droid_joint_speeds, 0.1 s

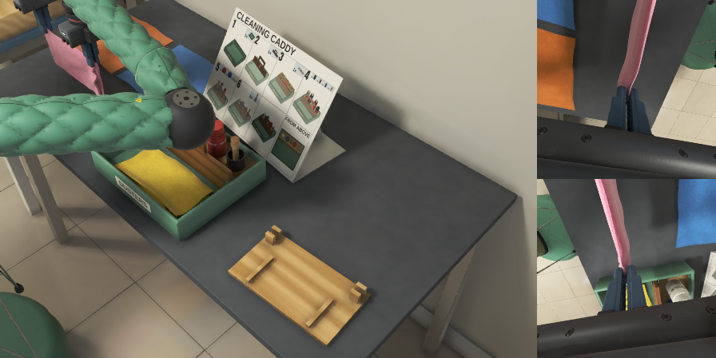R joints 79 40 -79 124 85 -97 -5, 615 -79 1028, 0 0 -100, 100 -5 0, 5. L joints 87 48 -87 125 88 -91 -16, 623 145 1028, 0 0 -100, -100 4 0, 4. Torso joints 703. Base. Camera -31 -1273 1929, 51 46 -72, 67 -74 0

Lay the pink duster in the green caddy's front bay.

[0.03, 0.33, 0.07, 0.09, 0.10, -0.01, -0.23, 1.00, 0.11, -0.33, -0.04, -0.08, 0.08, 0.00, 0.25, 1.00, -0.048, 0.000, 0.000, 0.00]
